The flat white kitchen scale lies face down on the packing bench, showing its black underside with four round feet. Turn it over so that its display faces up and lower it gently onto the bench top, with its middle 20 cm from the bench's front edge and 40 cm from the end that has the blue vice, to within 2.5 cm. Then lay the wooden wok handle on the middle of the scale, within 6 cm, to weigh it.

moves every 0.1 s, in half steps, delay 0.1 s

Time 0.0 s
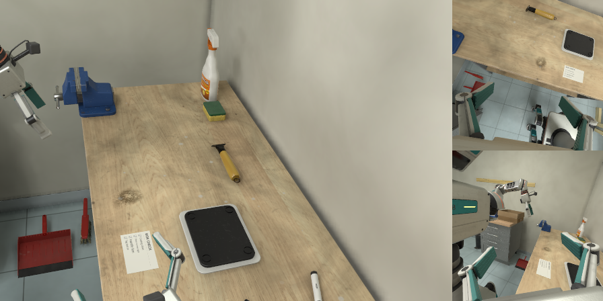C536 R468653369442507581575466556144e466706268 L399659481541590515541497409144e289614476

hold
L510502501498502499500
L524506505494506498500
L553514510487512494500
L585524516478520489500
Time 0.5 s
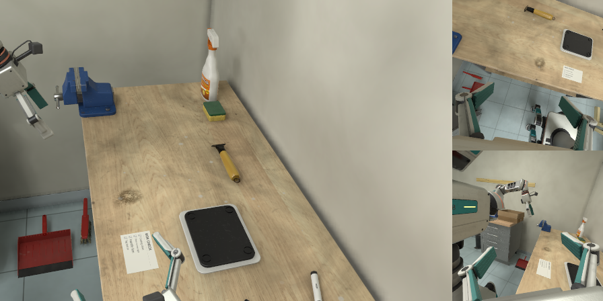C536 R468653368442507581575466556144e466706268 L401659481541590513539495408144e290614477

L613530520471526485500
L628534520469528484500
L633536516471528485500
L634536506476526484500
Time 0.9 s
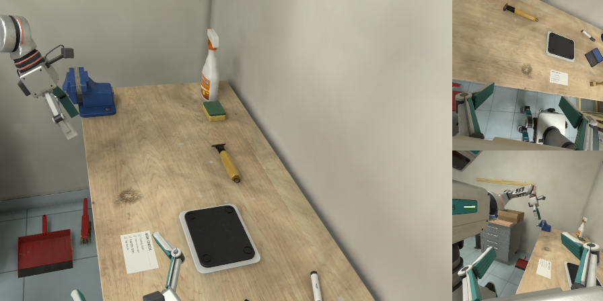C536 R468653369442507581575466556144e466706268 L419664485548587492525478406144e303624492

L633536495481524486500
L631536482489520488500
L627536468497516491500
L625538453502512492500
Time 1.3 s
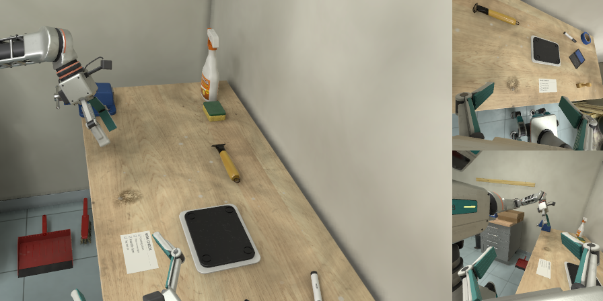C536 R468653369443507582575466556144e466706268 L441671484552582476509466406144e325643505

L622536443508510494500
L620538434512508495500
L619538432516508496500
L620538430516508496500
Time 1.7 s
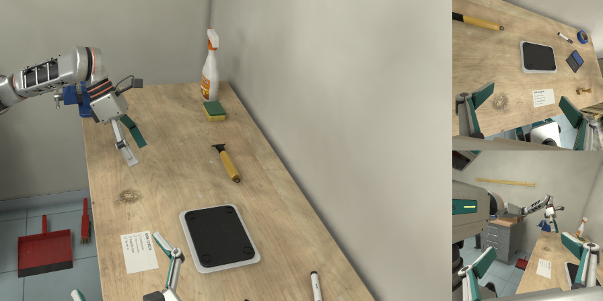C536 R468653369442507581575466556144e466706268 L461677474552582475502470405144e352663508

L620536430516508496500
L621536433516508496500
L620536434517512499500
L622536437517514499500
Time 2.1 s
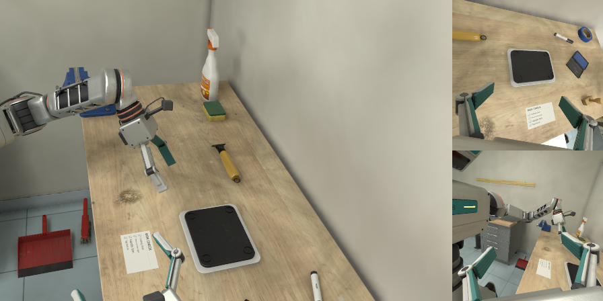C536 R468653369442507581575466556144e466706268 L481684463551583479497478403144e376671502

L623534439518518501500
L624534442518520503500
L626532444520524504500
L628534445521526506500
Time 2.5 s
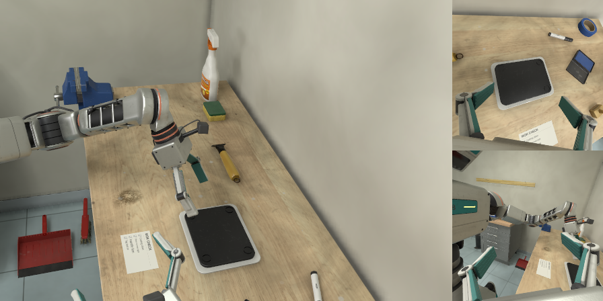C536 R468653369442507581575466556144e466706268 L502690453547586482486487402144e398673491

L620532449519524506500
L610528454517522505500
L588522464514518502500
L564514476512514502500
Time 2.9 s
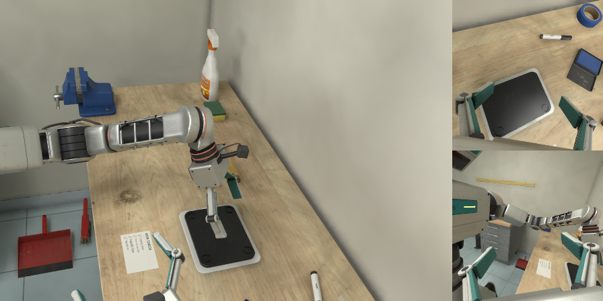C536 R468653369442507581575466556144e466706268 L522695444540590485472496404144e418670474

L537508488
L518502497
hold
hold
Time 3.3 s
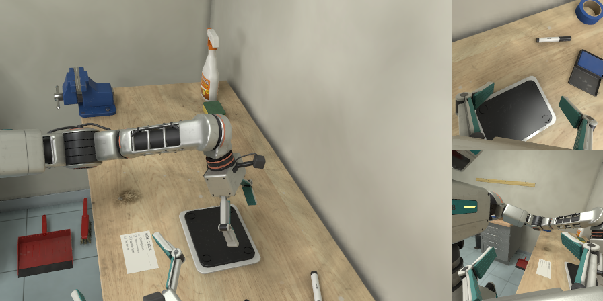C536 R468653368442507581575466556144e466706268 L528697441539591487468500405144e425667466

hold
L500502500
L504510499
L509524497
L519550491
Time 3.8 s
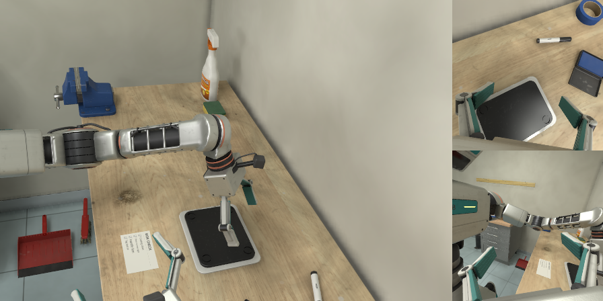C536 R468653368442507581575466556144e466706268 L529697442539591487468500405144e425667466

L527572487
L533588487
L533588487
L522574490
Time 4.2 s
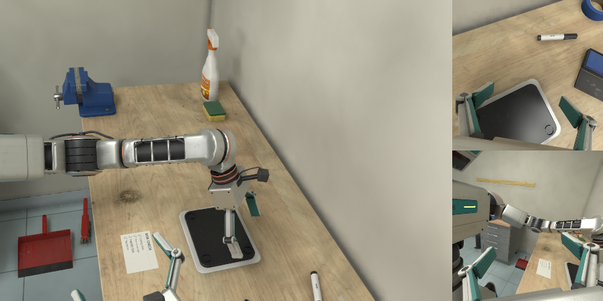C536 R468653369442507581575466556144e466706268 L533707440539591487468500405144e427671462

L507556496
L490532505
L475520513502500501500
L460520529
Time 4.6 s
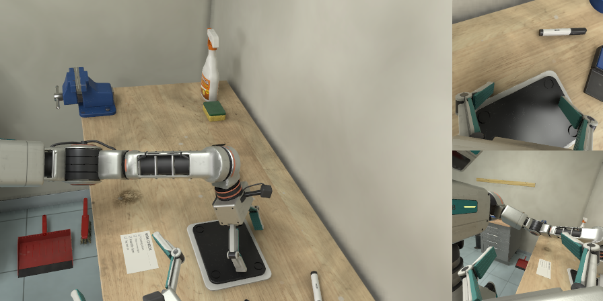C536 R468653368442507581575465556144e466706268 L535716438540591485468499405144e427674459

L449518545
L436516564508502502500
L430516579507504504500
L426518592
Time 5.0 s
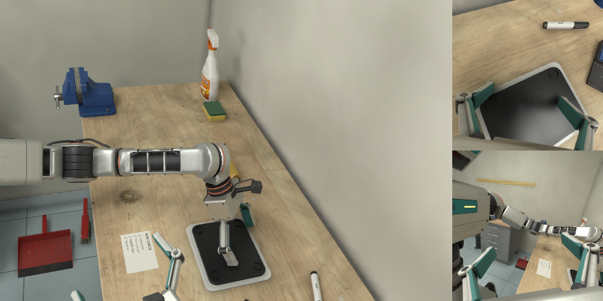C536 R468653368442507581575466556144e466706268 L529717442540591485469498405144e422678466

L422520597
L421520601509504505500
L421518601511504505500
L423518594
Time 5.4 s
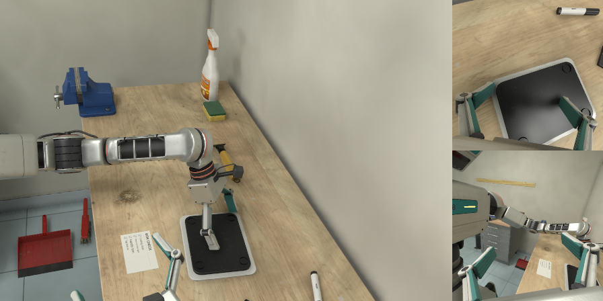C536 R468653368442507581575466556144e466706268 L517717456538591484468496405144e412680477

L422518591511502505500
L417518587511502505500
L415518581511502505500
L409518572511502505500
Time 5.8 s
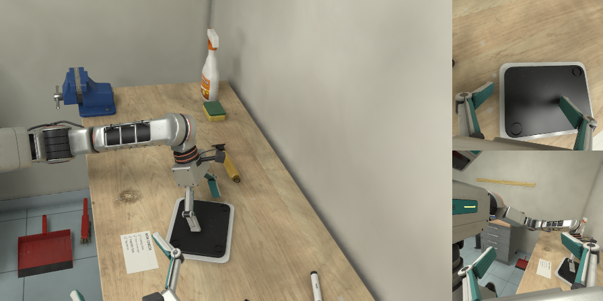C536 R468653368442507581575466556144e466706268 L504717470535592484468496405144e401680487

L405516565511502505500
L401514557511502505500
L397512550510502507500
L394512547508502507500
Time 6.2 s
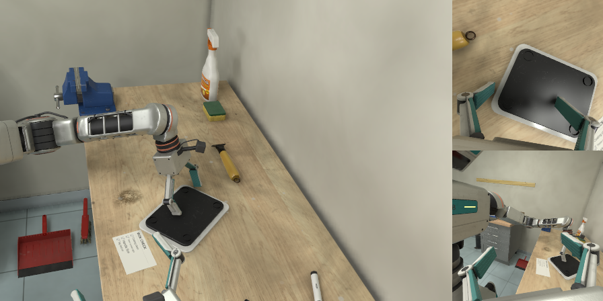C536 R468653368442507581575466556144e466706268 L489717481533594486467498405142e387680495

L390512544506502506500
L389512541506502506500
L388514543506502508500
L388512543506504508500
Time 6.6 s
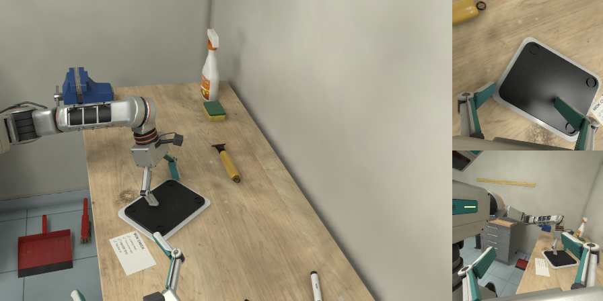C536 R468653368442507581575466556144e466706268 L472717488530595488467499405141e371677502

L391512542506504508500
L398512540506504506500
L408512535506502506500
L420512530506502506500
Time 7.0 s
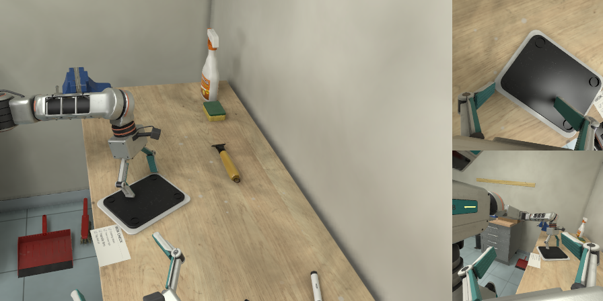C536 R468653368442507581575466556144e466706268 L455718494526596489467498406141e355671506

L434510524
L453510517505502504500
L467510513
L481508507
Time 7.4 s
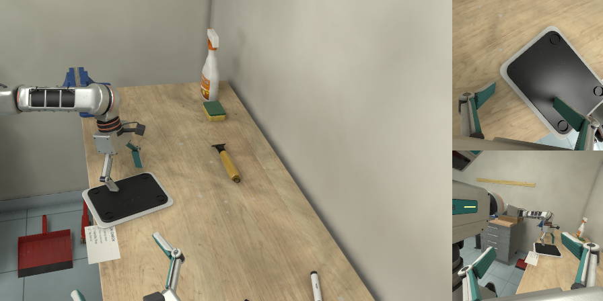C536 R468653368442507581575466556144e466706268 L443718499524597490466498406140e344665507

hold
hold
hold
L496502501
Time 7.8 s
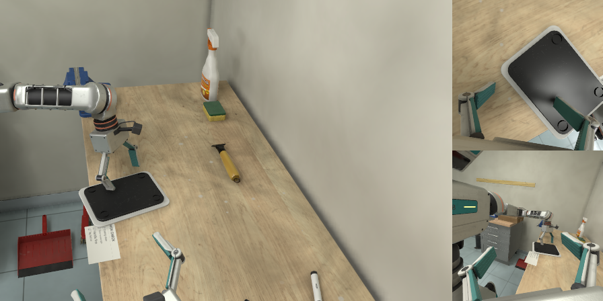C536 R468653368442507581575466556144e466706268 L442718499523597490466498406140e343664507

L496492501
L496476499
L499460491504500499480
L501450469502494499500
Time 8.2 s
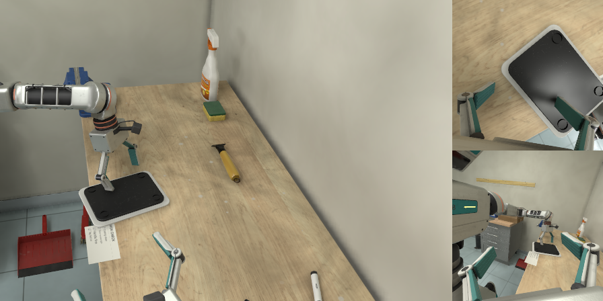C536 R468653369442507581575466556144e466706268 L441717499523597491466499406142e343664508

L503452442502486501460
L507462410500478500466
L510470386499472502460
L511478369499470502469
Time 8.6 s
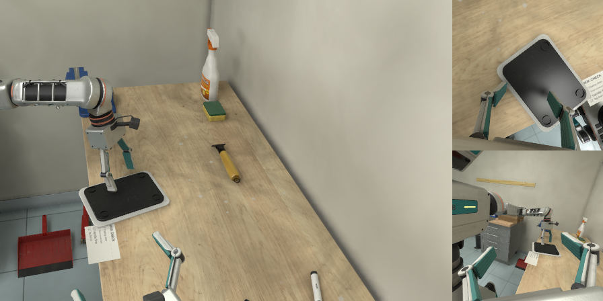C536 R468653369442507581575466556144e466706268 L441710494524597493470500404098e344662508

L510482365500468500467
L510488365500468500500
L510496365498468499492
L509508367498468501500
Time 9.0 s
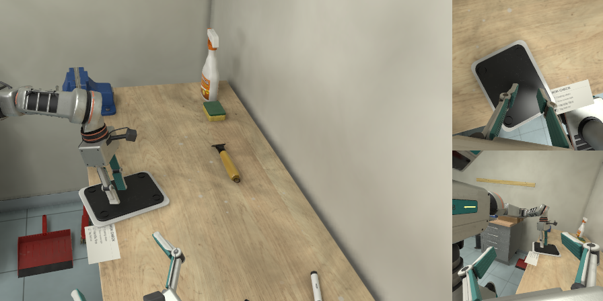C536 R468653369442507581575466556144e466706268 L443706470524597499490501401047e355665507

L511516369498470501495
L509518383498474499500
L507518402498478499500
L503514430498484499500
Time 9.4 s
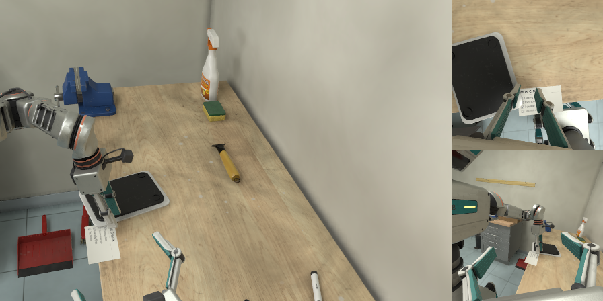C536 R468653369442507581575466556144e466706268 L445707448524597502507501400036e373668504

L502510453499488502500
hold
hold
L501502498498500499500
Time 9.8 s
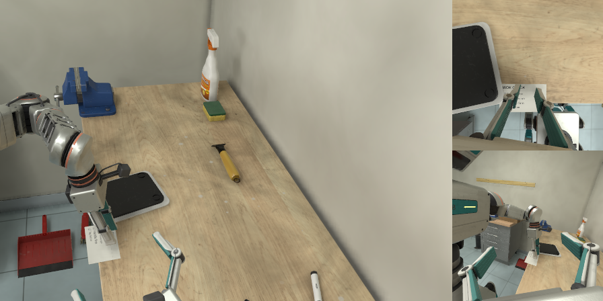C536 R468653368442507581575466556144e466706268 L446709438524597504515501401036e382668501

hold
hold
hold
L500506500
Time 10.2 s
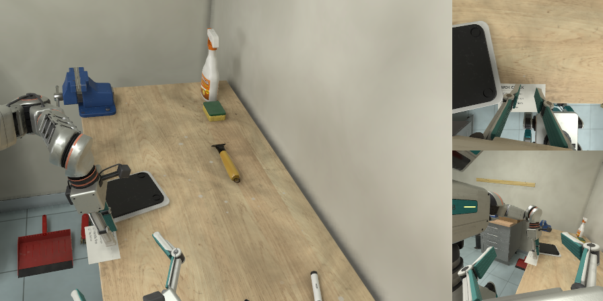C536 R468653368442507581575466556144e466706268 L446709438524597504515500401036e382668501

L500514500
L500524500
L500530500
L501530498
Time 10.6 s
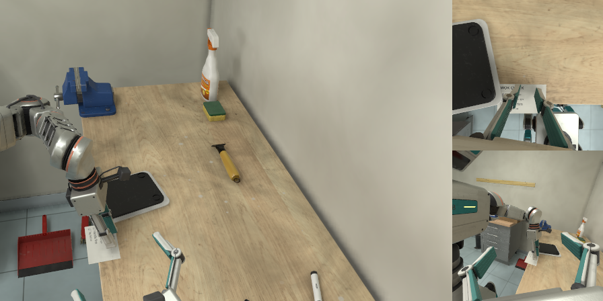C536 R468653368442507581575466556144e466706268 L446711438524597504515500401036e382669501

L504524495
L510514488
L520506481501500498500
L530506476
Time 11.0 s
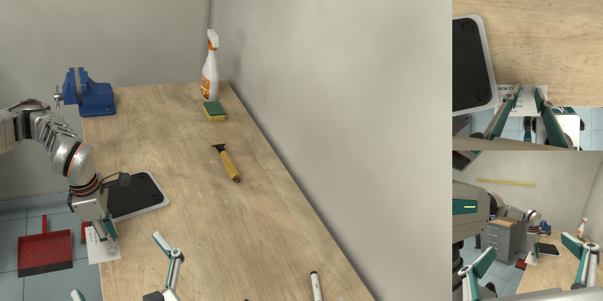C536 R468653368442507581575466556144e466706268 L446715437524597504515500401036e382672500

L541506477501500498500
L551506482501500496500
L562506490
L569506494499500496500e535524473
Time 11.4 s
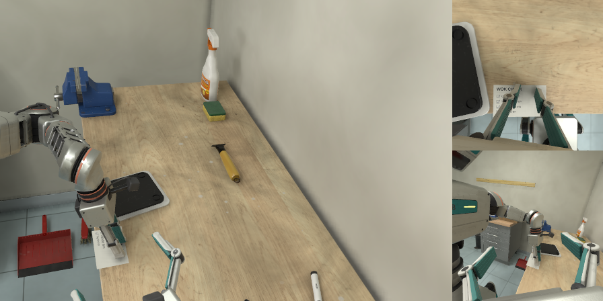C536 R468653368442507581575466556144e466706268 L453715433525597504515500401036e388673497

L572506497500500494500
L568506498
L561506498502500494500
L547508498
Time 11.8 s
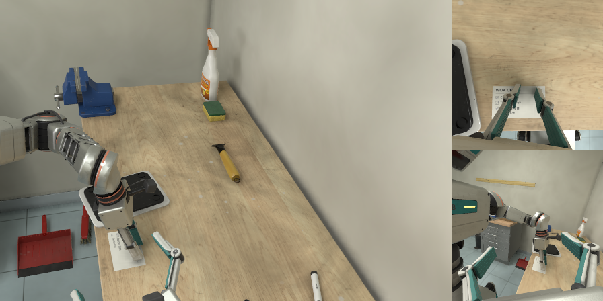C536 R468653368442507581575466556144e466706268 L463715433527596504515500401036e394676493

L532506497
hold
L510506501
hold
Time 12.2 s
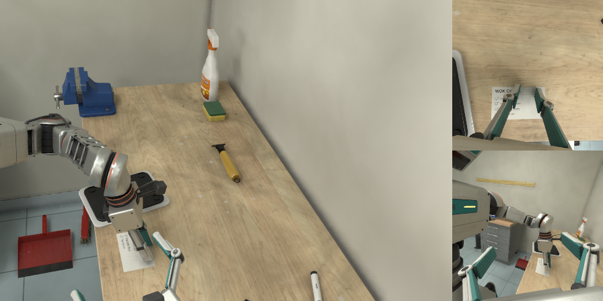C536 R468653368442507581575466556144e466706268 L469715432528596505515500401036e398676490

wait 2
L502500501
L500492500501500498506
L497484503501506498500
L491478508501514498521
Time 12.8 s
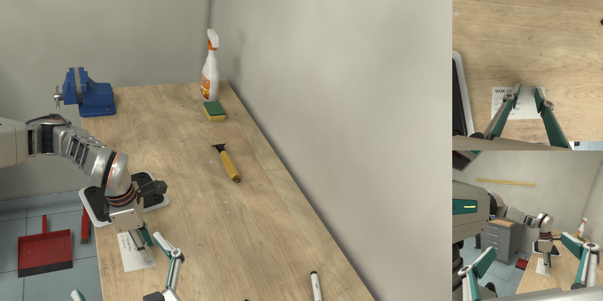C536 R468653368442507581575466556144e466706268 L470715432528596505515500401036e398676490

L484482518500526500500
L478492525498538499520
L475500528498544499500
L472504529500548500516
